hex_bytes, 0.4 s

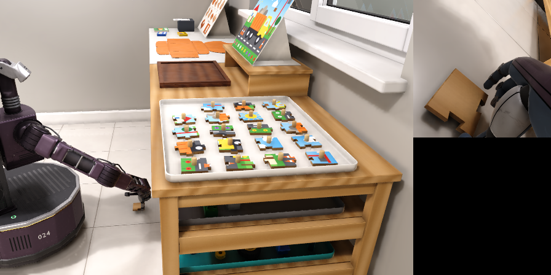R -313 1130 1542, -1 100 0, -13 0 99, 43, tips 13 1 100, 13 77 101, 5 37 62, -8 34 55, -18 33 50. Base. Camera 1161, 1 43 90, 100 -2 0

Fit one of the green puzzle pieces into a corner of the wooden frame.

7FE7FB89180080080076D800800800800800800800800800800800800800800800800800800
